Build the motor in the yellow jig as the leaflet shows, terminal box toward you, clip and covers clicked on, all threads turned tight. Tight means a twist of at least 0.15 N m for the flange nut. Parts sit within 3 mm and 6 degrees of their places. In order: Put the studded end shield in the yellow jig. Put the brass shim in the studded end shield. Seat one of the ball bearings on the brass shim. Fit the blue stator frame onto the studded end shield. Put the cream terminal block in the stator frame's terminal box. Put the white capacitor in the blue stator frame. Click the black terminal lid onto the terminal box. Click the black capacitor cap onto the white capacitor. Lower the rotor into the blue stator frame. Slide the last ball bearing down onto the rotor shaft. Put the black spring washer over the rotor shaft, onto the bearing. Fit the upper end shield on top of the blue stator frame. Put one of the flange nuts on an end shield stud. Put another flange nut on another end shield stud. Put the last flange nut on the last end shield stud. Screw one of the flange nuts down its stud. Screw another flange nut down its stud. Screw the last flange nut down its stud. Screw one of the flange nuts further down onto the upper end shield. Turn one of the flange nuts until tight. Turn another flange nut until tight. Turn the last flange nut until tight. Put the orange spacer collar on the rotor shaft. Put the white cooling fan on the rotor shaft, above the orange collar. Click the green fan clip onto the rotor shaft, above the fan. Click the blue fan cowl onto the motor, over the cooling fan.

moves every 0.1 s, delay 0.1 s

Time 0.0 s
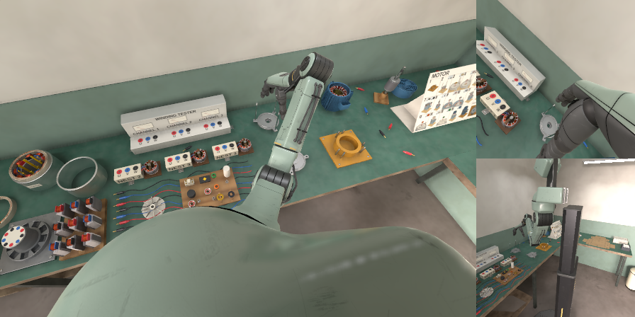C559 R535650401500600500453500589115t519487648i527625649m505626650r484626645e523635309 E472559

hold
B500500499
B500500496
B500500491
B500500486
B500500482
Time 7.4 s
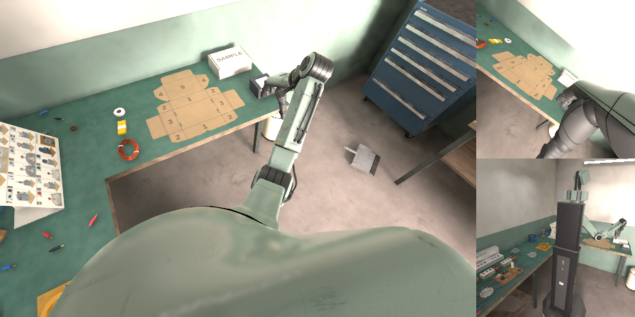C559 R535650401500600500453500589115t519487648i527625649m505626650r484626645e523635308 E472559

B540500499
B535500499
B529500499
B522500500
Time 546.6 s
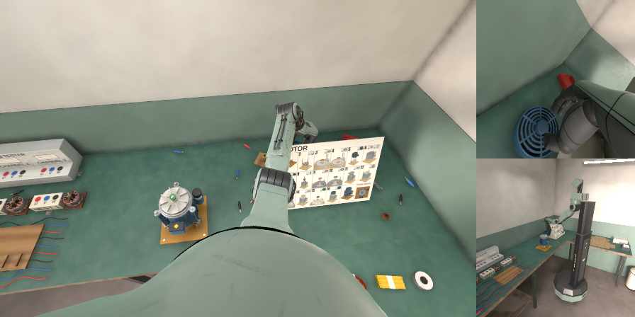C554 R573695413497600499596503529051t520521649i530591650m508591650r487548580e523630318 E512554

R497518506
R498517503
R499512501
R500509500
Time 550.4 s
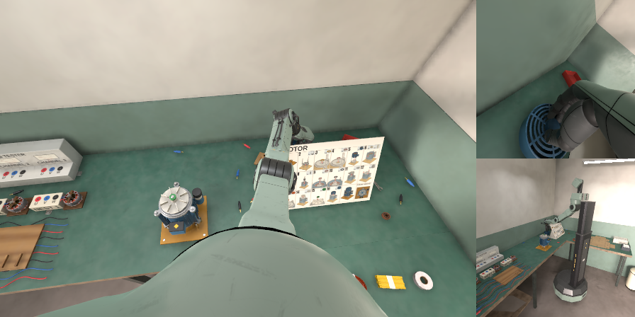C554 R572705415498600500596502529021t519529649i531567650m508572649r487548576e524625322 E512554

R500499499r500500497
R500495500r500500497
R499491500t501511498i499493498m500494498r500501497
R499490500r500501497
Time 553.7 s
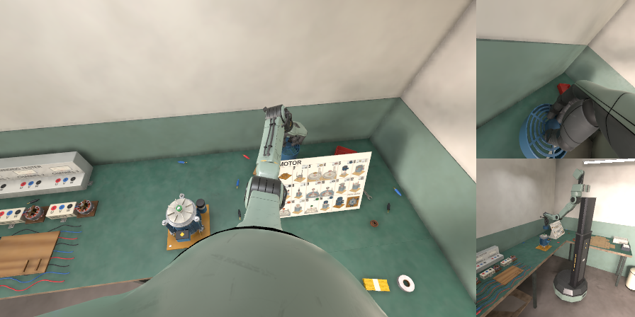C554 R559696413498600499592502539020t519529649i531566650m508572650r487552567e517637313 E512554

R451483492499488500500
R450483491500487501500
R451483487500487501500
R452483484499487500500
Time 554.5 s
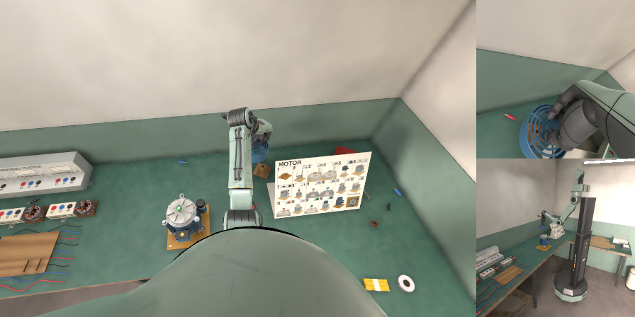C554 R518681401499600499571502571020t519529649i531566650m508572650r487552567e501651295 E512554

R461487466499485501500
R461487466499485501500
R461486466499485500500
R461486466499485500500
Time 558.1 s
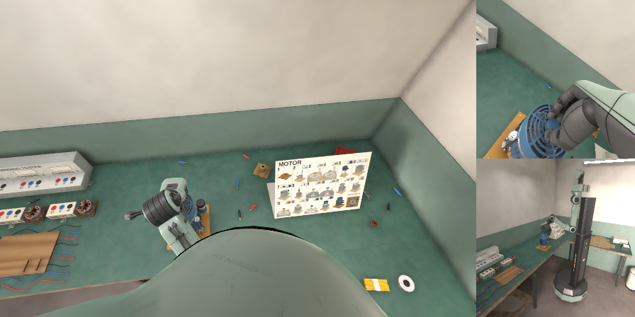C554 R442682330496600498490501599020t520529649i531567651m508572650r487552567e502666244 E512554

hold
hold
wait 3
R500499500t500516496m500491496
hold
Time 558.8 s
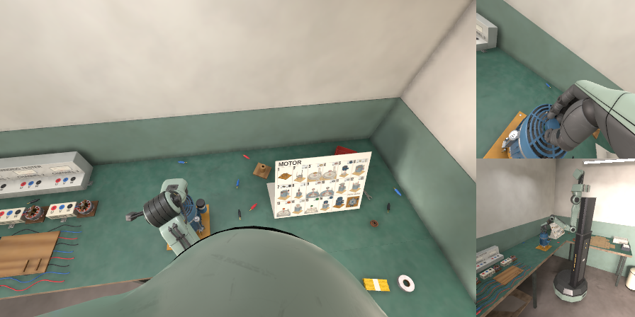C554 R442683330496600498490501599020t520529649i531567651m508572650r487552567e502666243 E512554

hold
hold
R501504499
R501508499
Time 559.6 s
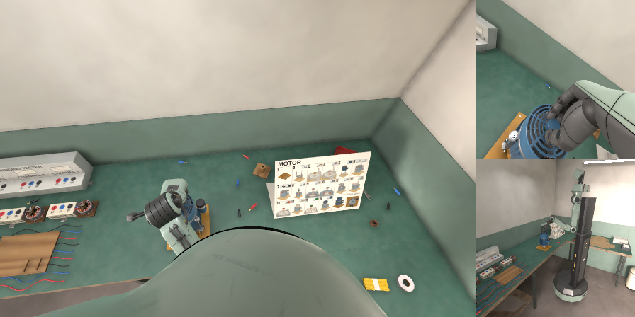C554 R442684331495600500490500599020t519529648i531566650m508571649r487552567e502666243 E512554

hold
hold
R500506499500500499500t501513498i499494498m500495499
R500500499500500500500t500504499i500498499m500498499
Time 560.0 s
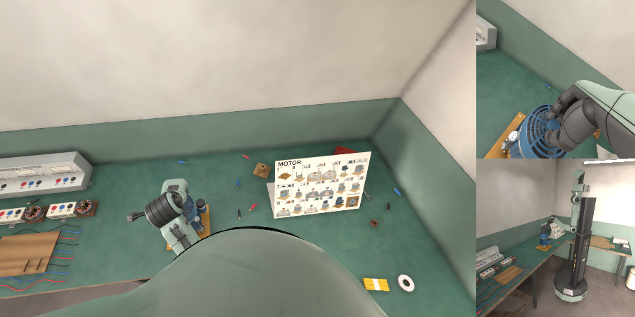C554 R442684331495600500490500599020t519529649i531566650m508571649r487552567e502666243 E512554

R500499500t500499500i499500500m500500499
Ri499500500
Rt500499500i500501500m500501500
Ri500501500m500501500
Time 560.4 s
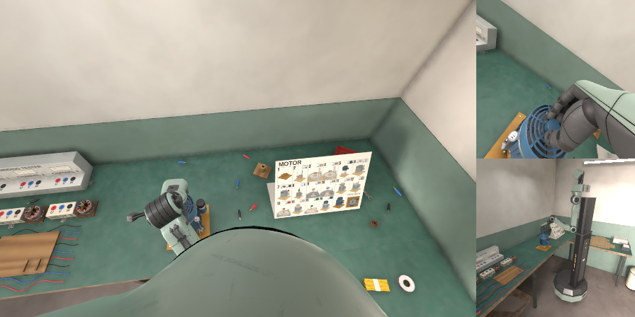C554 R442684330495600499490500600023t519527649i531567651m508572649r487552567e503666242 E512554

Rt500497500i500503500m500503500
Rt500495500i500509499m500509500r500498503
Rt501493500i499516499m500513500r500497507
Rt501492500i500519499m500513500r500497508
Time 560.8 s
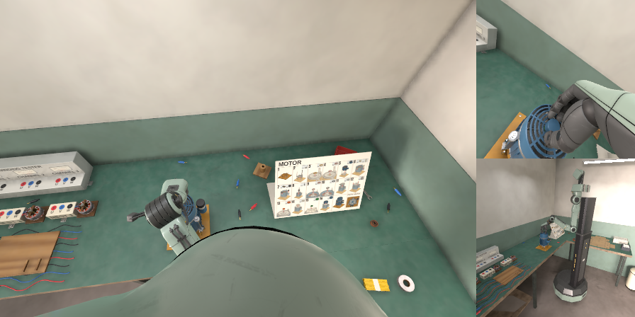C554 R442684330495600500490500599030t519524649i531571650m508577649r487552568e503666242 E512554

Rt501493500i500515500m500509500r500498508
R500498500t500497500
R500492500r500500504
R500485500t500502500
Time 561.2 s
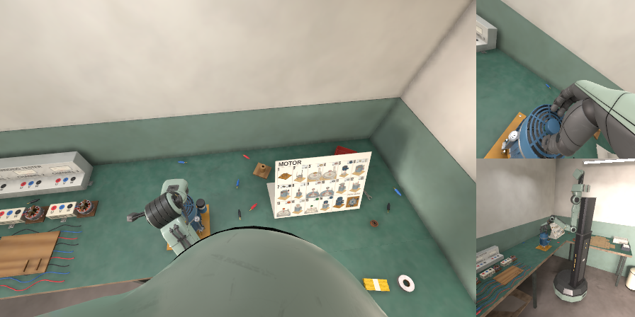C554 R442684330495600500490500599054t519516649i531590650m508590649r487548578e503666242 E512554

R500481500t500503500
R500479500t500503500
R500476500t500503500
R500475500
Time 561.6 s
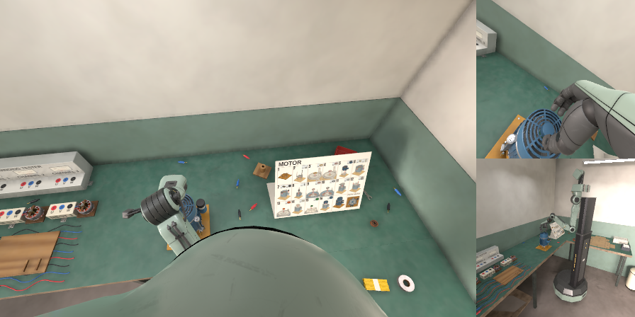C554 R442676330495600500490500600052t520519649i531591650m508590649r487548580e500666246 E512554

R500475500
R500478500
R500487500
hold
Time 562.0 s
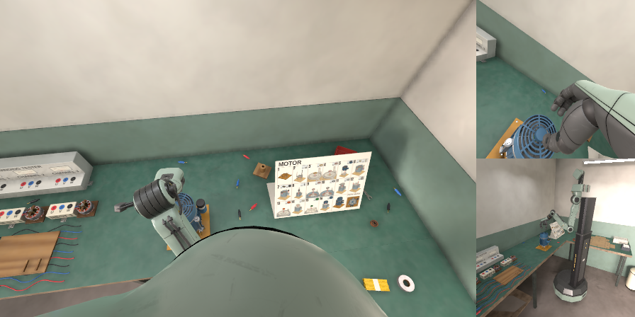C554 R442665330495600500490500600051t520521649i531591650m508590649r487548580e495665252 E512554

hold
R500500500
R502500501t500498500i500502500m500503500
R510500503t500495500i500506500m500506500
R521499506500501499500t500492500i500509500m500509500
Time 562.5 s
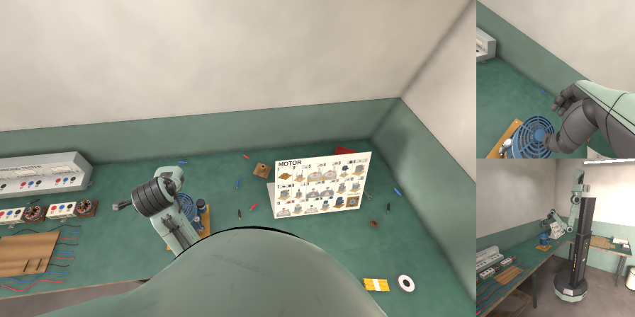C554 R443664330495600500490500599051t520521649i531591650m508591649r487548580e494665253 E512554

R534499509500502499500t500490500i500510500m500510500
R543499511500502499500t500491500i500508500m500509500
R547498512500502499500
R547498512501502499500
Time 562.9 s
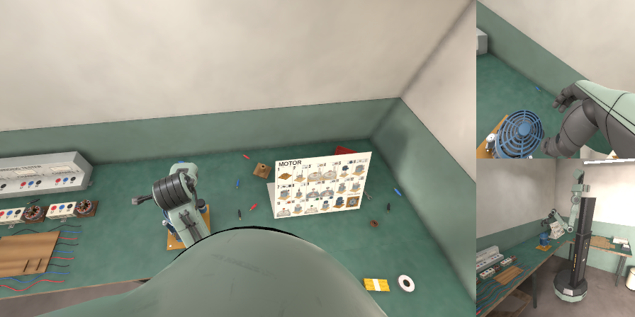C554 R456664334496600499492500600073t519510649i531602650m508602649r487548580e498665251 E512554

R547499512501502498500
R547499512500502498500
R547498513500502498500
R547498513500502498500
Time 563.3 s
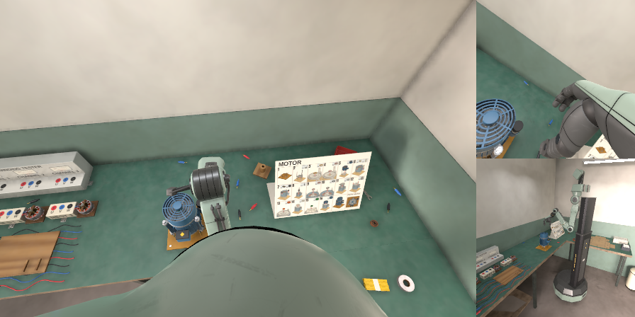C554 R477663339497600500495500600077t519508649i531604650m508605649r487548580e500666250 E512554

R546499512500502498500
R544499512501502498500
R534499509501502498500
R523499506
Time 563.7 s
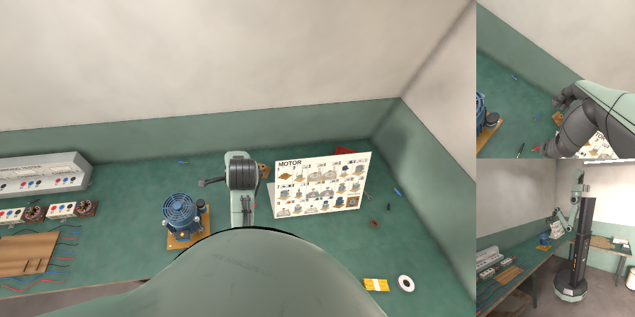C554 R498662344499600500497500600077t520508649i531604650m508605649r487548580e502665253 E512554

R511499503
hold
hold
hold
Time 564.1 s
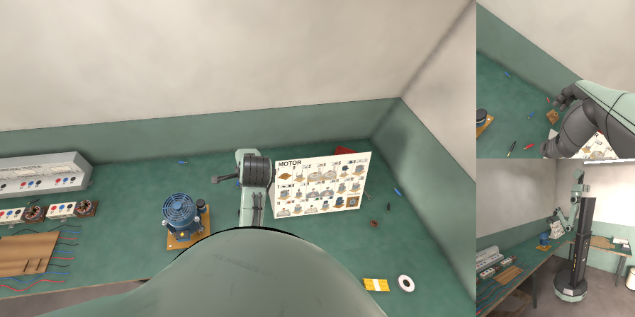C554 R504662346500600500498500600077t520508649i531604650m508605649r487548580e503665255 E512554

hold
hold
hold
hold
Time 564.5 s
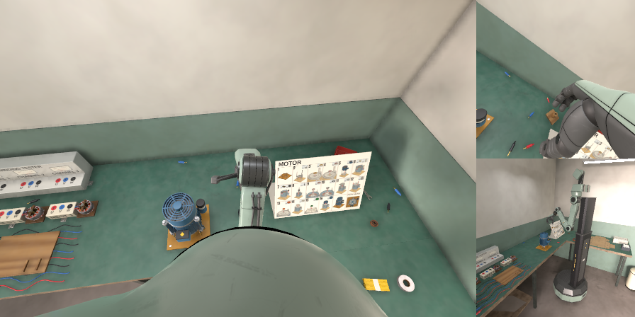C554 R504662346500600500498500600077t520508649i531604650m508605649r487548580e503665255 E512554

hold
hold
hold
hold
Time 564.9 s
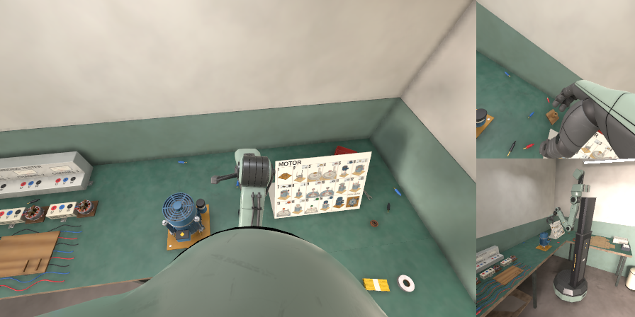C554 R504662346500600500498500600077t520508649i531604650m508605649r487548580e503665255 E512554

done
